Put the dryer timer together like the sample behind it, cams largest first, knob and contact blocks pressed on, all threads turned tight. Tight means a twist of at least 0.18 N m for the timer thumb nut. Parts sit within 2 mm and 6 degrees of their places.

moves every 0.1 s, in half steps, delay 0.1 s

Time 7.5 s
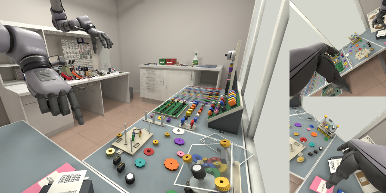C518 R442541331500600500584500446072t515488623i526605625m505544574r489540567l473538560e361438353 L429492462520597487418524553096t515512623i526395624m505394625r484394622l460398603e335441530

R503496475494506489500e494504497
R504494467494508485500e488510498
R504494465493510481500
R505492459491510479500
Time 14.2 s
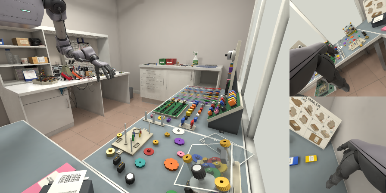C518 R357537276508600502530500405072t515488623i526605625m505544574r489540567l473538560e279503345 L429541462520597487418524553096t515512623i526395624m505394625r484394622l460398603e334490528

R500540500e500542500 L500540500e500540502
R500534500e499538496 L500534500e501538504
R500522500e497532494 L500524500e503532508
R500514500e499520496 L500514500e503518506
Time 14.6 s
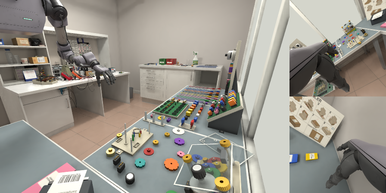C518 R357545276508600503530500405072t515488623i526605625m505544574r489540567l473538560e278511344 L429549462520597487418524553096t515512623i526395624m505394625r484394622l460398603e335498529

hold
hold
hold
hold
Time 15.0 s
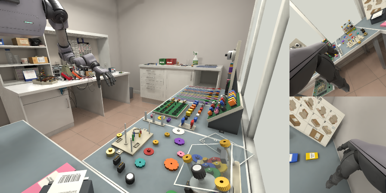C518 R357546276508600502530500405072t515488623i526605625m505544574r489540567l473538560e278512344 L429550462520597487418524553096t515512623i526395624m505394625r484394622l460398603e335499529

R500500500
B501502500
B504506500
B508512500
B512518500
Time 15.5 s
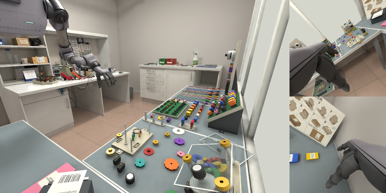C518 R358546277508600502530500405072t515488623i526605625m505544574r489540567l473538560e279512345 L430550463520597487418524553096t515512623i526395624m505394625r484394622l460398603e336499530

B516523501
B519527501
B523532500
B526537500
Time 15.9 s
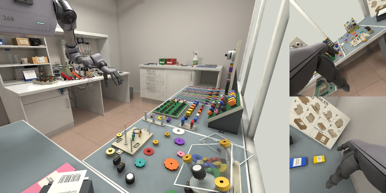C518 R373546282508600502530500405072t515488623i526605625m505544574r489540567l473538560e294512351 L444550469520597487418524552096t515512623i526395624m505394625r484394622l460398603e350499536

B529542501
B530545501
B533549501
B535551501
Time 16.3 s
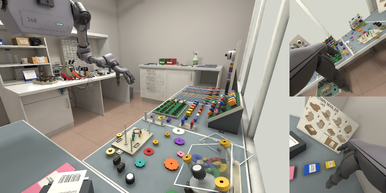C518 R392546291508600503530500405072t515488623i526605625m505544574r489540567l473538560e310512357 L463550477520597487418524552096t515512623i526395624m505394625r484394622l460398603e366499542

B537554501
B538555500
B540556500
B541559501
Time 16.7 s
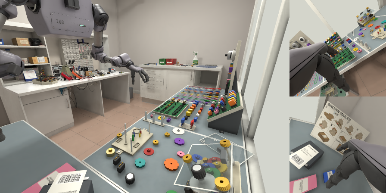C518 R422546303508600503530500405072t515488623i526605625m505544574r489540567l473538560e343512371 L492550490520597487418524552096t515512623i526395624m505394625r484394622l460398603e398499556

B542561501
B542561501
B541560501
B540559501
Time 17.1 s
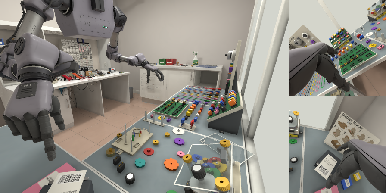C518 R452546316508600503531500405072t515488623i526605625m505544574r489540567l473538560e372512384 L522550503520597487418524552096t515512623i526395624m505394625r484394622l460398603e427499569

B540558501
B539557501
B537554501
B535551501
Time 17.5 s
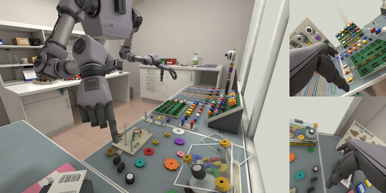C518 R480546328509600503531500405072t515488623i526605625m505544574r489540567l473538560e400512396 L550550515521597487418524552096t515512623i526395624m505394625r484394622l460398603e454499581

B534549501
B531544501
B528540500
B525537500
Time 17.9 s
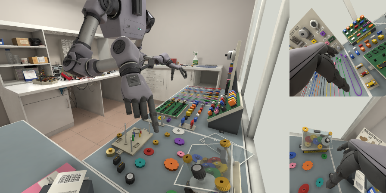C518 R502546338508600503531500405072t515488623i526605625m505544574r489540567l473538560e423512405 L572550525520597487418524551096t515512623i526395624m505394625r484394622l460398603e476499591

B523533501
B519528501
B515522500
B512518500
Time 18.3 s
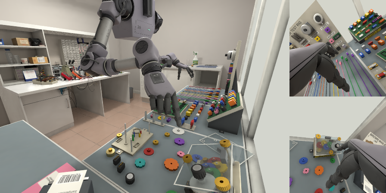C518 R517546344508600503531500405072t515488623i526605625m505544574r489540567l473538560e437512411 L586550531520597487418524551096t515512623i526395624m505394625r484394622l460398603e490499597

B509513500
B505507500
hold
hold
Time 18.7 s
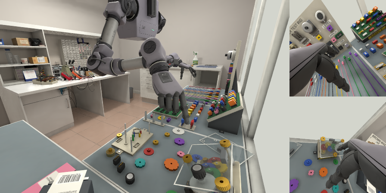C518 R521546346508600503531500405072t515488623i526605625m505544574r489540567l473538560e441512413 L590550533520597487418524551096t515512623i526395624m505394625r484394622l460398603e494499599

hold
hold
R499522510t500501500i500499500
R497546521t500504501i500496501
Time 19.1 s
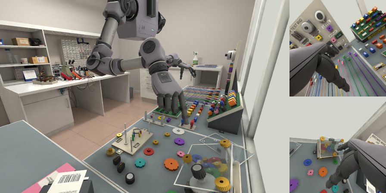C518 R520547346508600503531500405071t515488623i526605625m505544574r489540567l473538560e441512414 L589550533520597487418524551096t515512623i526395624m505394625r484394622l460398603e494499599

R498572529t500507501i499493501
R499590524500502500500t500510501i499490501
R501596508t500511500i499489500
R501598494t500511497i499489496
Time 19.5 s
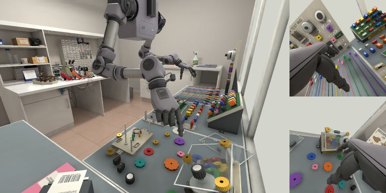C518 R520566351508600503530500405055t515499624i525593626m505544574r489540567l473538560e445518424 L589550533520597488418524551096t515512623i526395624m505394625r484394622l460398603e494499599

R501594476t500511492i499490492
R504584465t500506494i500495494
R503566463t500504493i500496493
R502546471t500504500i500496500r500500499
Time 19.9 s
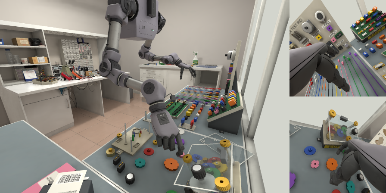C518 R520583345508600503530501405040t515509618i524584619m505544574r489540567l473538560e451519425 L589550533520597487418524551096t515512623i526395624m505394625r484394622l460398603e494499599

R500522484t501517498i499483497m500500498r500500497l500500498
R499506494500502500500t500502498i500499499m500499500r500500499l500499500
Rt500510497i499491496m500500499r500500499l500500499
Rt501515495i499487494m500500497r500501498l500500498
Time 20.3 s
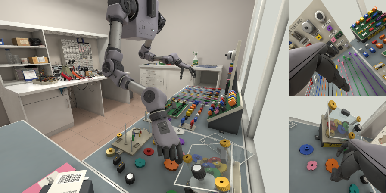C518 R521587342508600503530501405027t516517615i523575616m505543574r489540565l473537559e455519423 L589550533520597487418524551096t515512623i526395624m505394625r484394622l460398603e494499599

Rt500495500i501505500m500500501r500500501l500500501
Rt499489500i501512501
Rt499485500l500500502
Rr500500501
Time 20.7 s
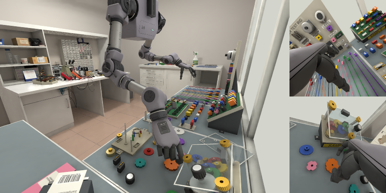C518 R521587342508600503530500405030t515515614i524578615m505543574r489540565l473537559e455519423 L589550533520597487418524551096t515512623i526395624m505394625r484394622l460398603e494499599

hold
hold
R500522500
R500542498
R500544500
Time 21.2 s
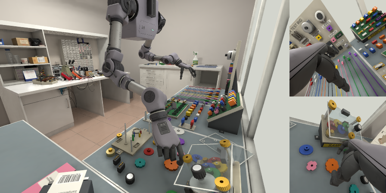C518 R521590342508600503530500405036t515512613i524582615m505543574r489540566l473537560e458519423 L589550533520597487418524551096t515512623i526395624m505394625r484394622l460398603e494499599

R500534500
R500526500
R500520502
R498514502500500500500
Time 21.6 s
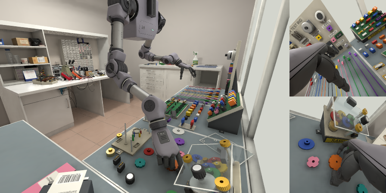C518 R521596342508600503530500405035t515512613i524581615m505543574r489540566l473537560e460519423 L589550533520597487418524551096t515512623i526395624m505394625r484394622l460398603e494499599

Rt500502498i500499498
Rt500506496i500496496
Ri500495496
Rt500505498i499495498
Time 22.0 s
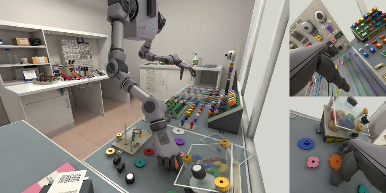C518 R521597342509600503530500405033t515514611i524579612m505543574r489540566l473537560e461519423 L589550533520597487418524551096t515512623i526395624m505394625r484394622l460398603e494499599

Rt500500501i500498501
Rt501502501i500495500m500500498r500500498l500500498
Rt501505500i500494499m500500497r500500497
Rm500500497l500500497
Rm500500497r500500497
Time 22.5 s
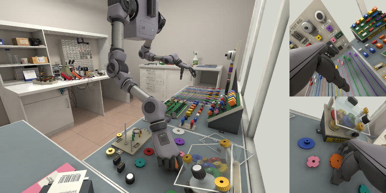C518 R521597342509600503530500405029t515516609i524577610m505543572r489540564l473537558e461519423 L589550533520597487418524551096t515512623i526395624m505394625r484394622l460398603e494499599

Rm500500497r500500497l500500498
Rm500500497l500500498
R497502504m500500497r500500497l500500498
R495488505
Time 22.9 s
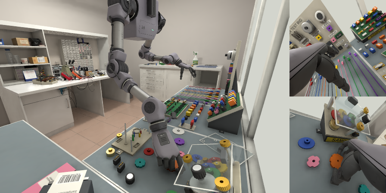C518 R521597342508600503530500405029t515516609i524577610m505543568r489540560l473537555e461520423 L589550533520597487418524551096t515512623i526395624m505394625r484394622l460398603e494499599

R491472507m500500497r500501497l500501498
R479462511
R468460518i500494499m500500497r500501498l500501498
R457460526
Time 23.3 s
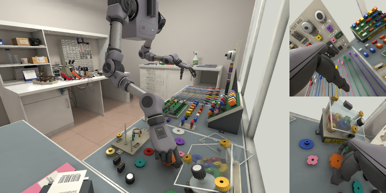C518 R517590345508600503530500405029t515516610i524577610m505543565r488541557l473538553e452519425 L589550533520597487418524551096t515512623i526395624m505394625r484394622l460398603e494499599

R453460528
R461468523m500501499r500501499l500501499
R472478518
R487490508
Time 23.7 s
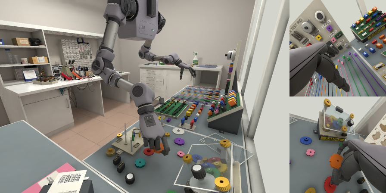C518 R508583350508600503530500405030t515516610i524577610m505544563r488542556l472539552e439516427 L589550533520597487418524551096t515512623i526395624m505394625r484394622l460398603e494499599

hold
hold
hold
hold
B505498497
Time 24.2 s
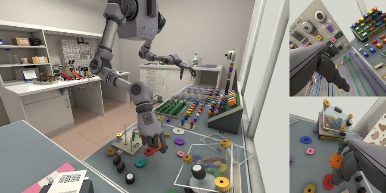C518 R508583350508600503530500405030t515516610i524577610m505544563r488542556l472539552e438516427 L589550533520597487418524551096t515512623i526395624m505394625r484394622l460398603e494499599

B510495494
B511495494
R502498498
hold
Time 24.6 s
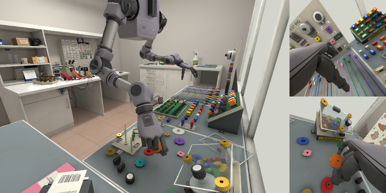C518 R508583346508600503529500404030t515516610i524577610m505544563r488542556l472539551e439516424 L592550528520597487418524552096t515512623i526395624m505394625r484394622l460398603e497499596

hold
hold
hold
hold
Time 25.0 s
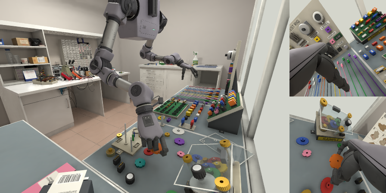C518 R508583347508600503529500404030t515516610i524577610m505544563r488542556l472539551e439516424 L592550529520597487418524552096t515512623i526395624m505394625r484394622l460398603e498499595

hold
R487494510500506500500
R472488520500512500500
R452484531500520500500
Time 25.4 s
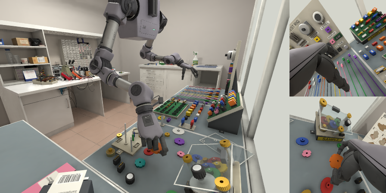C518 R506582348509600502526500403030t515516610i524577610m505544563r488542556l472539551e436516426 L592550528520597487418524552096t515512623i526395624m505394625r484394622l460398603e498499595

R439478540500526500500t500506499m500501499r500501500l500501499
R428472550500532500500
R422470552500534500500
R422470552500534500500
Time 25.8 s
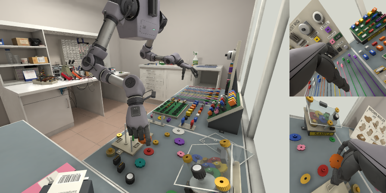C518 R492577358509600500505500400030t515516610i524577610m505545562r488543556l472540551e421510432 L592550529520597487418524552096t515512623i526395624m505394625r484394622l460398603e498499595

R430474547500530500500
R444482537500524500500
R459490527502520502500
R472498518502514502500
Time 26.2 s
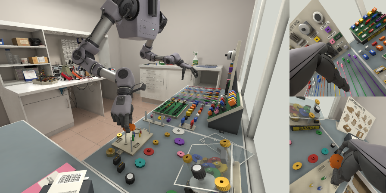C518 R479572366509600498486499401030t514516609i524577611m505545562r488543556l472540551e412504436 L592550529520597487418524552096t515512623i526395624m505394625r484394622l460398603e498499595

R483508510500508500500
R491520507
R497526504
R498518502
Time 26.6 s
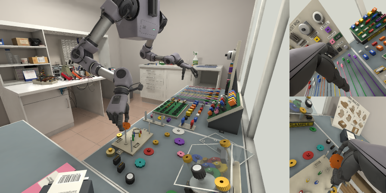C518 R475574369509600498478500402030t514516609i524577611m505545562r488543556l472540551e411503439 L592550529520597487418524552096t515512623i526395624m505394625r484394622l460398603e498499595

R500506500
hold
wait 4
R502500500
R504502501
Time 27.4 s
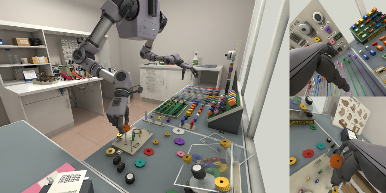C518 R475576369509600498479500402030t514516609i524577611m505545562r488543556l472540551e411504440 L592550529520597487418524552096t515512623i526395624m505394625r484394622l460398603e498499595

R504504503500500502500
R502504502
R500504500
R498506500
